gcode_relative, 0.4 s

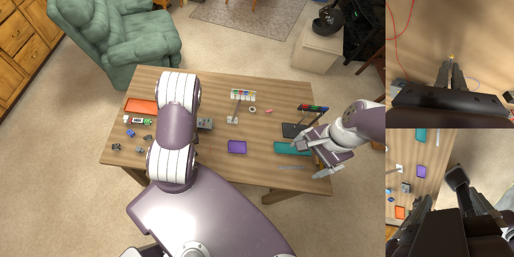R 360 -61 459, 0 0 -100, -40 -91 0, 94. L 278 362 19, 8 11 -99, -80 60 0, 13. Camera -11 48 990, 34 34 -88, 70 -71 0

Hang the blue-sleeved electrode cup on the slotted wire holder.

T2 G91 G1 X0.0 Y-0.2 Z-4.9
